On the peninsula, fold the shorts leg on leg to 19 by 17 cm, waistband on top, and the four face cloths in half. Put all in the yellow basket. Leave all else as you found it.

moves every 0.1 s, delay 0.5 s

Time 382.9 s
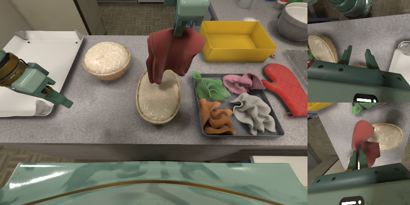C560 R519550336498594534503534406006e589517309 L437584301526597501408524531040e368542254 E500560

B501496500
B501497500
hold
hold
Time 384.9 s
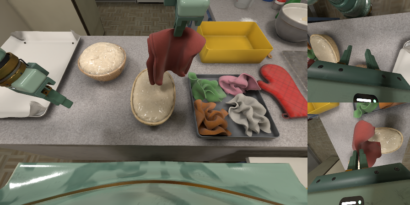C560 R519550336498594534503534406006e589517309 L437584301526597501408524531040e368542254 E500560

hold
hold
hold
hold
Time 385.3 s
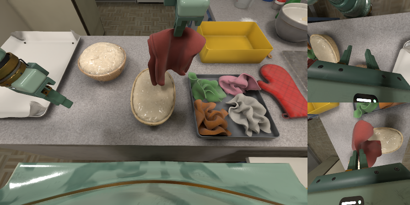C560 R519550336498594534503534406006e589517309 L437584301526597501408524531040e368542254 E500560

hold
hold
hold
hold
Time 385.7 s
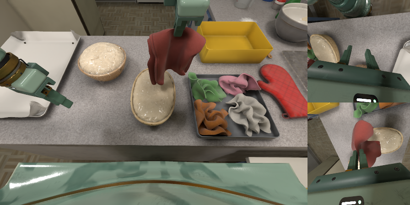C560 R519550336498594534503534406006e589517309 L437584301526597501408524531040e368542254 E500560

hold
hold
hold
hold
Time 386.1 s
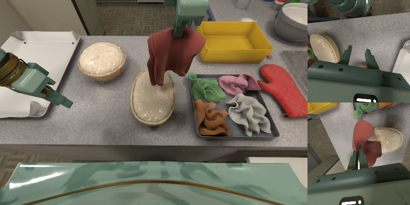C560 R519550336498594534503534406006e589517309 L437584301526597501408524531040e368542254 E500560

hold
hold
B499494500
B498482500
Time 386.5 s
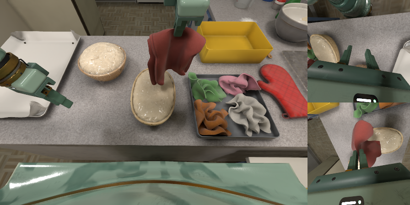C560 R519550336498594534503534406006e589517309 L437584301526597501408524531040e368542254 E500560

B497470500
B495460500
B494455500
B495454500
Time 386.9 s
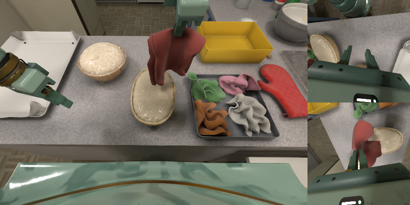C560 R519550336498594534503534406006e589517309 L437584301526597501408524531040e368542254 E500560

B495458499
B496465499
B497477500
hold
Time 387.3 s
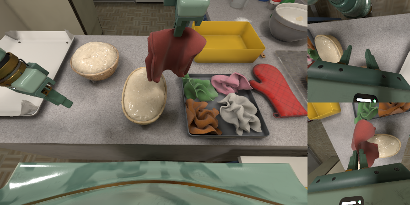C560 R519550336499594534503534406006e589517309 L437584301526597501408524531040e368542254 E500560

hold
hold
hold
hold
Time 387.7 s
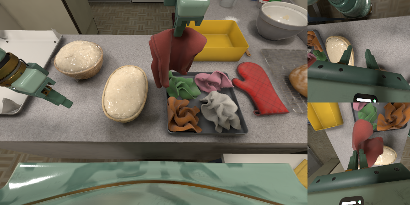C560 R519550336498594534503534406006e589517309 L437584301525597501408524531040e367543254 E500560

hold
hold
hold
hold
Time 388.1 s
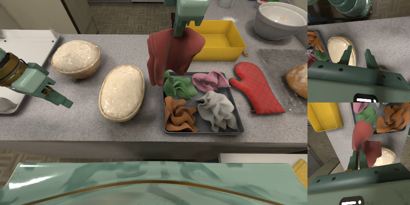C560 R519550336499594534503534406006e590517309 L437584301526597501408524531040e369542254 E500560

hold
hold
hold
hold
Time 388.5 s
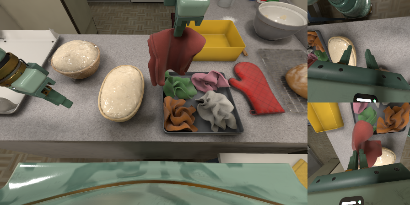C560 R519550336498594534503534406006e589517309 L437584301526597501408524531040e368542254 E500560

hold
hold
hold
hold
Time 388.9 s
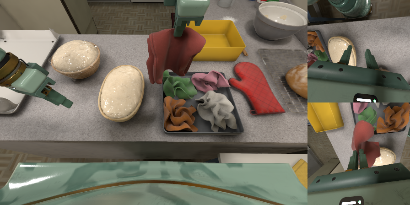C560 R519550336498594534503534406006e589517309 L437584301526597501408524531040e368542254 E500560

hold
hold
hold
hold
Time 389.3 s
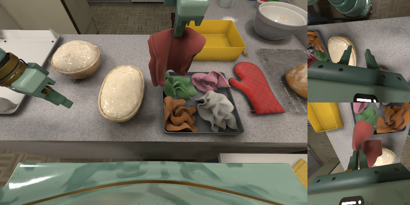C560 R519550336498594534503534406006e589517309 L437584301526597501408524531040e368542254 E500560

hold
hold
hold
hold
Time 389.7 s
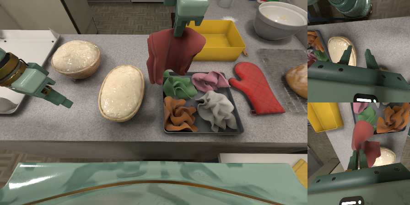C560 R519550336498594534503534406006e589517309 L437584301526597501408524531040e368542254 E500560

hold
hold
hold
hold
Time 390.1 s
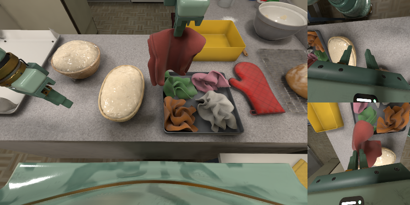C560 R519550336498594534503534406006e589517309 L437584301526597501408524531040e368542254 E500560

hold
R514499515503500500500
R528499531507501500500
R535499538508501500500
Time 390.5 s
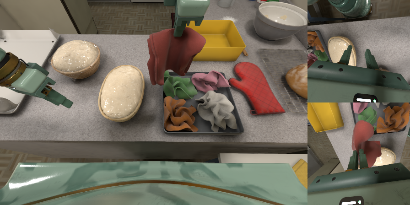C560 R519550336498594534503534406006e589517309 L437584301526597501408524531040e368542254 E500560

R534499538508501500500
R532498537509501500500e516524495
R531498536509501500500e514525495
R531499536509501500500e512524495
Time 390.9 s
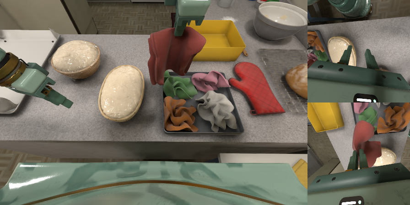C560 R521550338498594535503535406006e591519309 L437584301526597501408524531040e368543255 E500560

R529499535509501500500
R527499535509501499500
R526498535509501499500
R525498534510501500500
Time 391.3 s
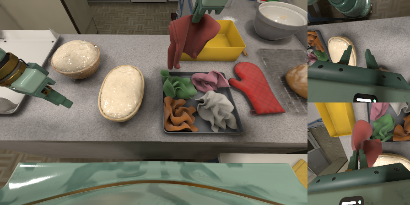C560 R535549354498589545502545411006e599527307 L437584301526597501408524531040e368542254 E500560

R524498534510501500500
R523499533508500500500
R522499533507500500500
R521500534508500500500
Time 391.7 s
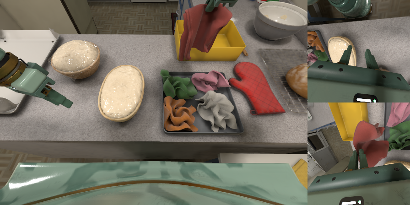C560 R547549369499583555501555417006e603536305 L437584301526597501408524531040e368542254 E500560

R521502534508500500500
R522502534507500500500
R521503533507500500500
R519505532507500500500
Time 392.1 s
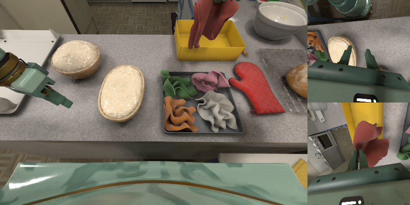C560 R557549384500577564500564423006e603541304 L437584301526597501408524531040e368542254 E500560

R517506531508500500500
R515506529508500500500
R512506527507500500500
R507507524507500500500
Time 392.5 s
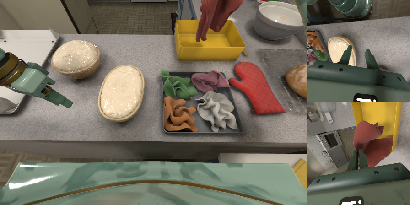C560 R566550398500571571500571429006e602544305 L437584301526597501408524531040e368542254 E500560

R504508521507500500500
R501512518
R499516515
R497521513
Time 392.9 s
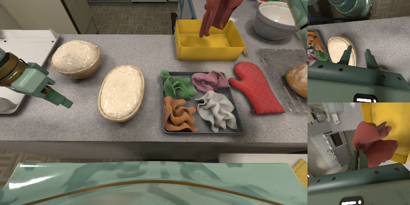C560 R574553412500564577500577436006e599545306 L437584301526597501408524531040e368542254 E500560

R497525512
R498530511
R498530508
R499519504501500500500
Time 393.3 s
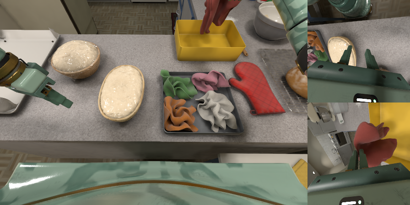C560 R577558421500558581500581442006e594546309 L437584301526597501408524531040e368542254 E500560

hold
hold
R500499499
hold
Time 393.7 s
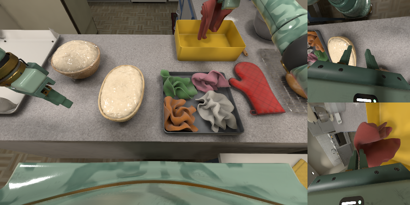C560 R576569426500558581500581442006e587547311 L437584301526597501408524531040e368542254 E500560

R500491497499500500500
R499476493498500501500
R499466489497501502500
R498465487496501502500
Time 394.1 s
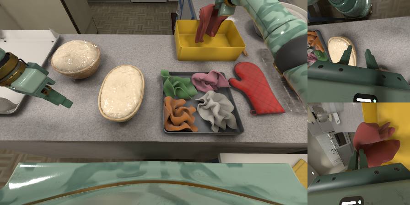C560 R576574428500558582500582442006e585549311 L437584301526597501408524531040e368542254 E500560

R497468485496501501500
R497472484496501501500
R497477483495501502500
R497480482495501502500
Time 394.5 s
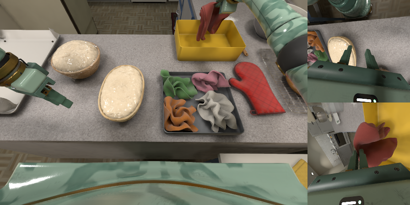C560 R576570426500559581500581441006e587547311 L437584301526597501408524531040e368542254 E500560

R496485480494504503500
R494490477492507505500
R491493474489509506500
R489494472488510507500
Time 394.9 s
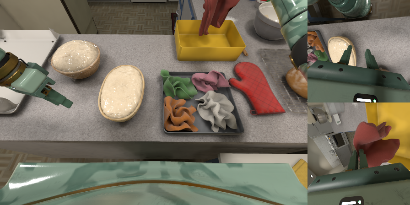C560 R575557420500563578497577437006e591543310 L437584301526597501408524531040e368542254 E500560

R486494469488511507500e499492501
R484495466488511507500e501492500
R482496465488510506500
R480496464488510507500
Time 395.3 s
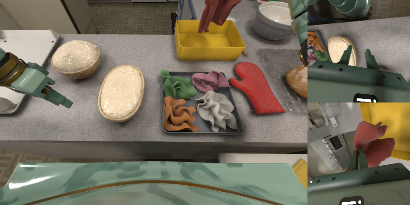C560 R573550412501570572490571431006e593541309 L437584301526597501408524531040e368542254 E500560

R478496463488510507500
R478497462488510507500
R477497462488510507500
R477498463488511507500
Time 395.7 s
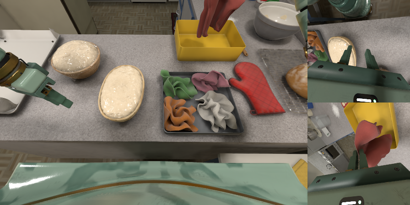C560 R568548399504581559473558423006e594539309 L437584301526597501408524531040e368542254 E500560

R477499464487511507500
R478499465487510507500
R478499467489511507500
R478500469491513507500
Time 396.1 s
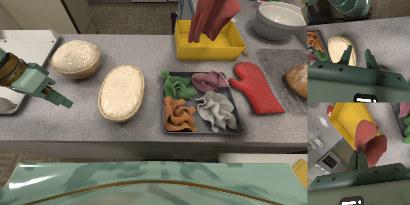C560 R560547384503589545457542420006e594536309 L437584301526597501408524531040e368543254 E500560

R479500470492514507500
R479500471492514506500
R478500471492514507500
R477500471493514507500
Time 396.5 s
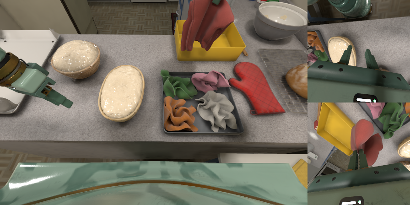C560 R551546370500595530442525423006e596529308 L437584301526597501408524531040e368543254 E500560

R477501472493514507495
R477501473493514506500
R477501473493514506500
R477501473493514507500e497497501
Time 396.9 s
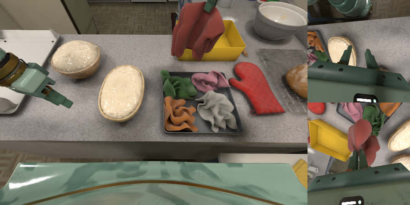C560 R542546357497598520426511434006e597522307 L437584301526597501408524531040e368543254 E500560

R476501473493515507500
R476502474493515506500
R476502475493514506500
R475503475493514507500
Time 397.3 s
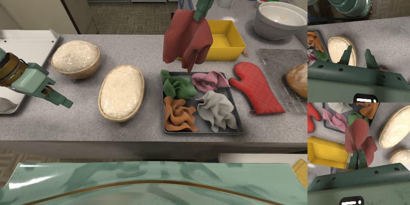C560 R533547346491599512414498450004e597518306 L437584301526597501408524531040e368543255 E500560

R475503476493514507500
R476503477493514506500
R482502483495510505500
R491501491
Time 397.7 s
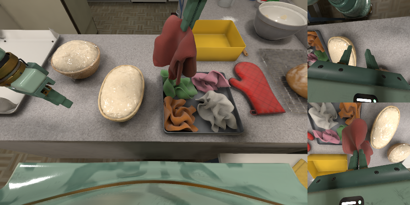C560 R523548335484599505406487470004e596516307 L437584301526597501408524531040e368542254 E500560

hold
hold
hold
R500499500500501500500 B500502500
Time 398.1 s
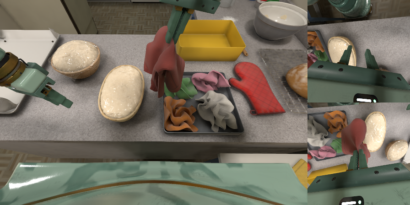C560 R513549325476597500403477492004e593515307 L437584301526597501408524531040e368542254 E500560

B499507500
B499514500
B498521500
B497528500
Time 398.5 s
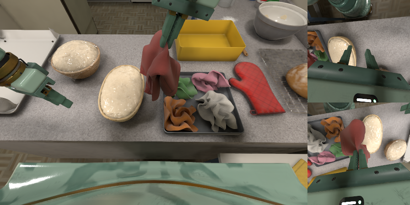C560 R510550323474597499403474496004e593515308 L437584301526597501408524531040e368542254 E500560

B497534500
B497539499
B496544499
B496547500
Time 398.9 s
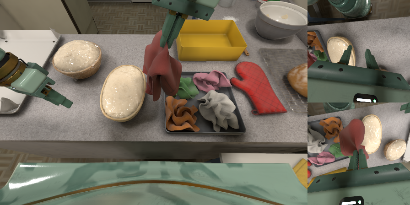C560 R510550323474597499404474496004e592515308 L437583301525597501408524531040e367542254 E500560

B496549500
B495551500
B495551500
B496551499
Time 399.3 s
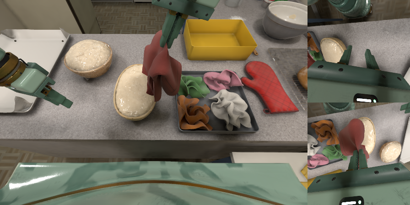C560 R510550323474597499403474496004e592515308 L437583301526597501408524531040e367542255 E500560

B496549499
B496546500
B496542500
B497537500
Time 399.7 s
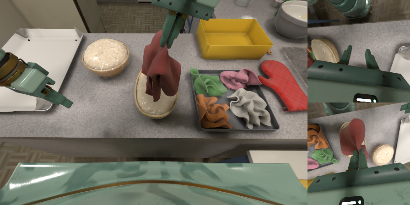C560 R510550323474597499403474496004e593515307 L437584301526597501408524531040e368542254 E500560

B497532500
B498526500
B498519499
B499511500
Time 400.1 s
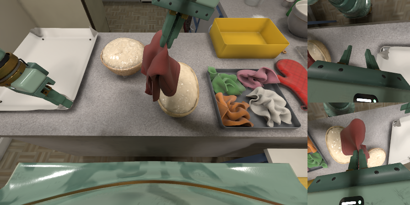C560 R510550323474597499403474496004e593515307 L437584301526597501408524531040e368542254 E500560

hold
hold
hold
hold
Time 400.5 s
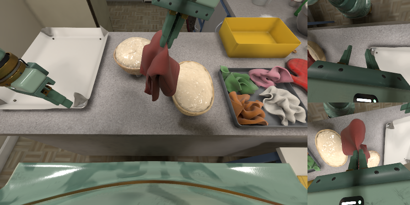C560 R510550323474597499403474496004e593515308 L437584301526597501408524531040e368542254 E500560

hold
hold
hold
hold
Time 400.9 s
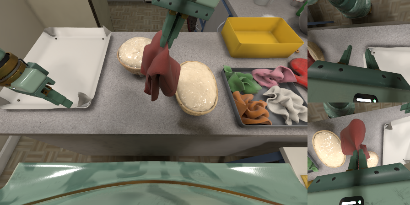C560 R510550323474597499403474496004e593515307 L437584301526597501408524531040e368542254 E500560

hold
hold
hold
hold
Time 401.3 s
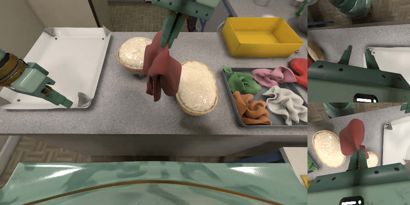C560 R510550323474597499403474496004e593515308 L437584301526597501408524531040e368542254 E500560

hold
hold
hold
hold
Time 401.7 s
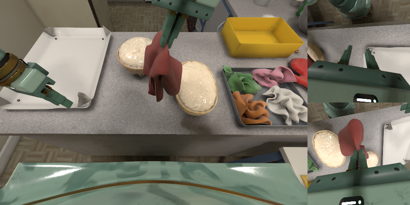C560 R510550323474597499403474496004e593515308 L437584301526597501408524531040e368542254 E500560

hold
hold
hold
hold
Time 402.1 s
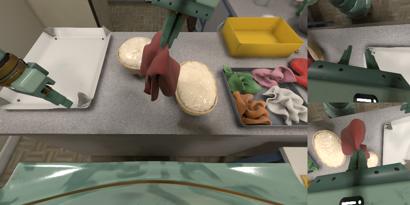C560 R510550323474597499403474496004e593515308 L437584301526597501408524531040e368542254 E500560

hold
hold
hold
hold
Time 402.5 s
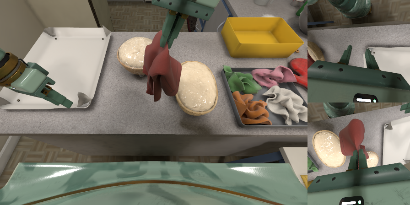C560 R510550323474597499403474496004e593515308 L437584301526597501408524531040e368542254 E500560

hold
hold
hold
hold
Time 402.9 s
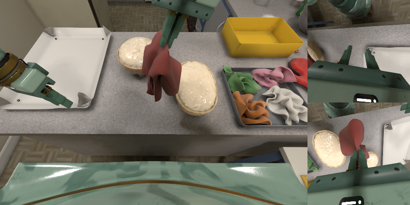C560 R510550323474597499403474496004e593515308 L437584301526597501408524531040e368542254 E500560

hold
hold
hold
hold
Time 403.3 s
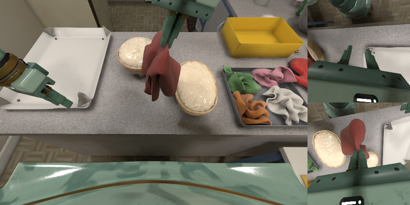C560 R510550323474597499403474496004e593515308 L437584301526597501408524531040e368542254 E500560

hold
hold
hold
hold
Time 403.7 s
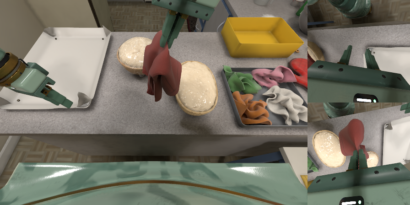C560 R510550323474597499403474496004e593515308 L437584301526597501408524531040e368542254 E500560

hold
hold
hold
hold
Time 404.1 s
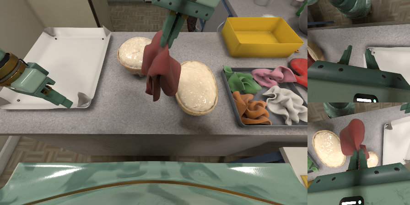C560 R510550323474597499403474496004e593515308 L437584301526597501408524531040e368542254 E500560

hold
hold
hold
hold
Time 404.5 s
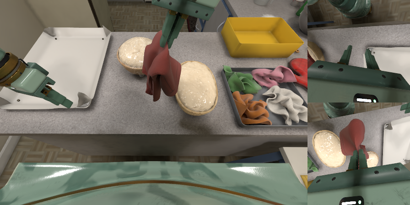C560 R510550323474597499403474496004e593515308 L437584301526597501408524531040e368542254 E500560

hold
hold
hold
hold
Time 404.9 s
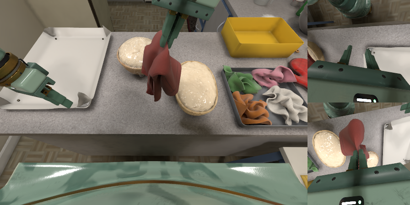C560 R510550323474597499403474496004e593515308 L437584301526597501408524531040e368542254 E500560

hold
hold
hold
hold
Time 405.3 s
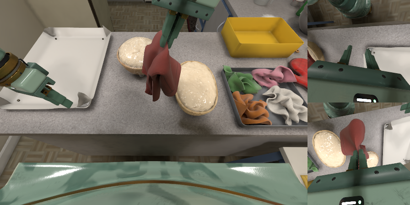C560 R510550323474597499403474496004e593515308 L437584301526597501408524531040e368542254 E500560

hold
hold
hold
hold
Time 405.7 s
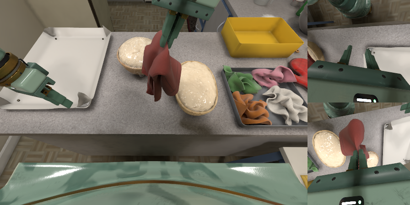C560 R510550323474597499403474496004e593515308 L437584301526597501408524531040e368542254 E500560

hold
hold
hold
hold
